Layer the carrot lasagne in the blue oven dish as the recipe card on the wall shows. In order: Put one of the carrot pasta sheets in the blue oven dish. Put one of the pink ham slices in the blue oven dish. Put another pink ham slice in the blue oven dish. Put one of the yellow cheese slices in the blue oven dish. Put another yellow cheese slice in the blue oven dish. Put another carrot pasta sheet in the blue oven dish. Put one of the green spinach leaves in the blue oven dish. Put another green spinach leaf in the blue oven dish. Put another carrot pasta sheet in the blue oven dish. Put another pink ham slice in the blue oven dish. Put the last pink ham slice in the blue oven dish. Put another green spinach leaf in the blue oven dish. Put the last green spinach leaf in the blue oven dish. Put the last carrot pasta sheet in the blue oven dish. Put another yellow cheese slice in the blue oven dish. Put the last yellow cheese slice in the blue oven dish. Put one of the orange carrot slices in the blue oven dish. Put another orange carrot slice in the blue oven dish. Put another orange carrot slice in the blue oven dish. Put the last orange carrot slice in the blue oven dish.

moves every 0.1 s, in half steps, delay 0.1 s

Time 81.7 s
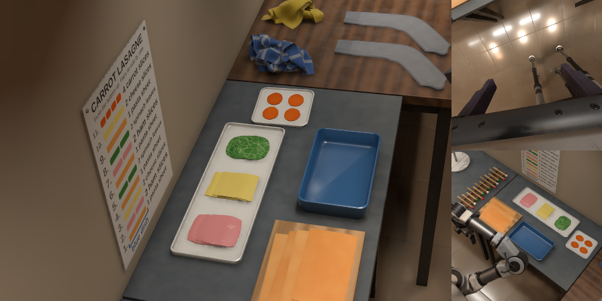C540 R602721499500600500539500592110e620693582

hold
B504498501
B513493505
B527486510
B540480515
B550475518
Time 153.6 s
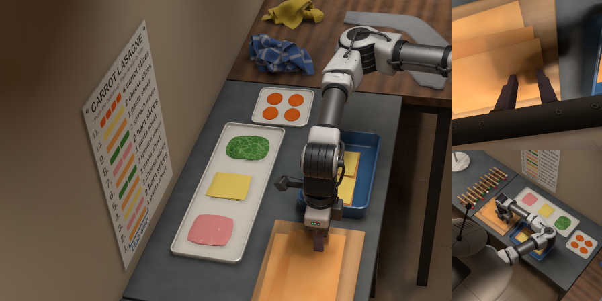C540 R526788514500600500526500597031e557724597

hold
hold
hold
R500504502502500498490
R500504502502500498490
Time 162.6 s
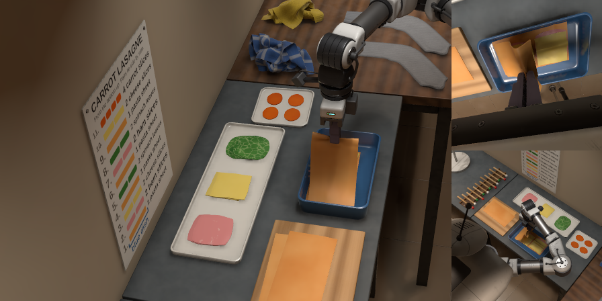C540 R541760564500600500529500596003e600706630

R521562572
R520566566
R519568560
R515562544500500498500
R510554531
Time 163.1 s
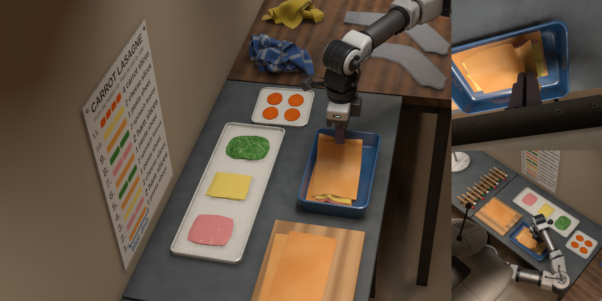C540 R546776581499600500529500596003e617715635

R504542514
R500532500
R497522492e492520497
R497518490e490514497
R499518494e496512498
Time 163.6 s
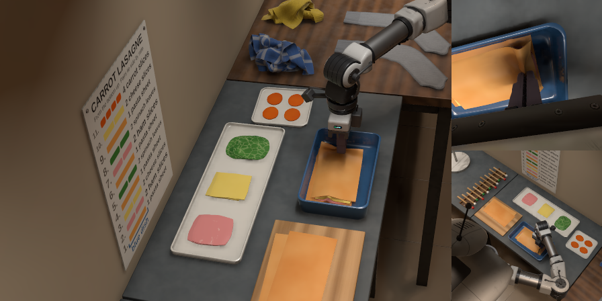C540 R547786584500600500529500596003e620720635

R500518500502500500531
R502512502
hold
hold
R500504500
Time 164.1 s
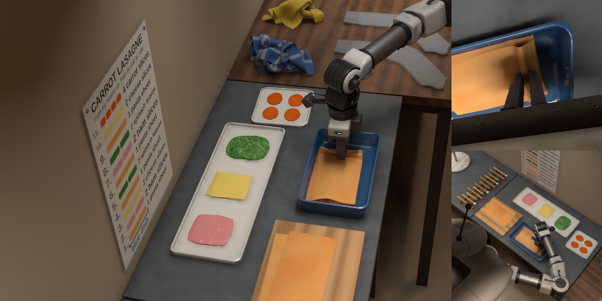C540 R547789584500600500529500596018e619722635

hold
hold
hold
R500478498500504500500
R498454500500510500497
R494442501500522500500
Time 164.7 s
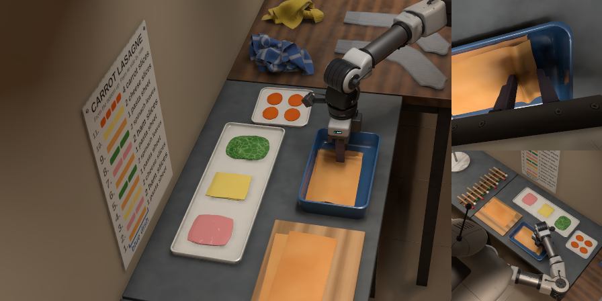C540 R547788584500600500529500596034e619721635

R488444503500534500500
R473458507500538500500
R459472511500540500500
R449486514500540500500
R447494514500540502500e465508492
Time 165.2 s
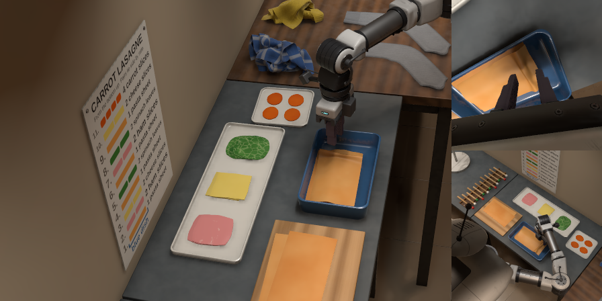C540 R542776585500600500554500584031e616715635

R447500514500538502500e463510490
R447502514502538500500
R447502514502538500500
R447500514500540500500
R445500515500540502500
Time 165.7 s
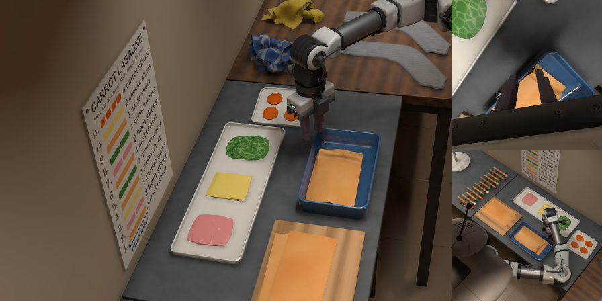C540 R528775589501600500580499560031e606716632

R445500515500538502500
R447500514502538502500
R447500514502538500500
R447500514500540500500
R445500515500540502500
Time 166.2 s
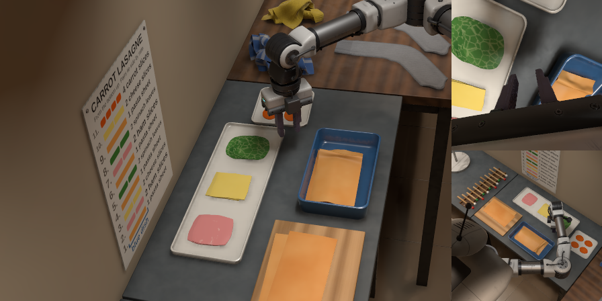C540 R514775594500600500596499529031e596716629

R447500514502538502500
R447500514502538500500
R447500514500538500500
R447500514500538502500
R447500514502538502500
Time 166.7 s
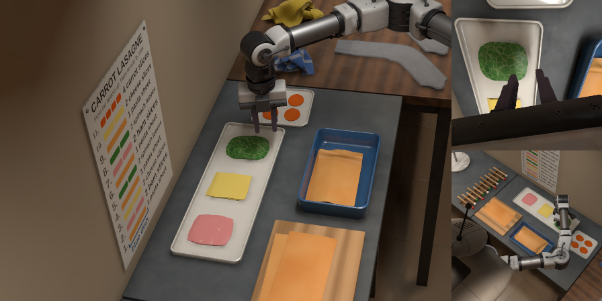C540 R500775598501600500600499494031e585716623

R453500514502536500500
R471500508500522500500
R488500503500508502500
hold
hold
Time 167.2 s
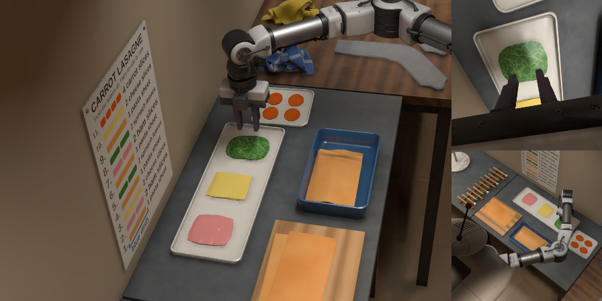C540 R491775600500600500596500471031e578715619

R498526498500498500500
R498552498500496500500
R498566496500494500500
R498562498500494500500
R500550498
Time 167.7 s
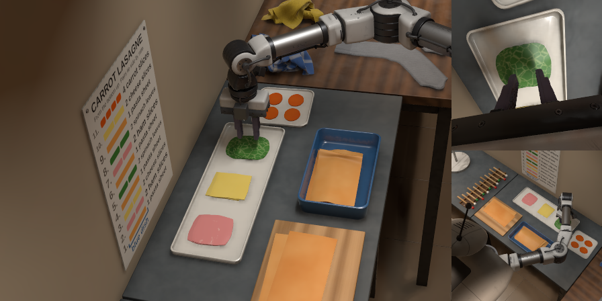C540 R490783600500600500596500473031e577719618

R500536500
R500518500
hold
hold
R500508500
R500506500
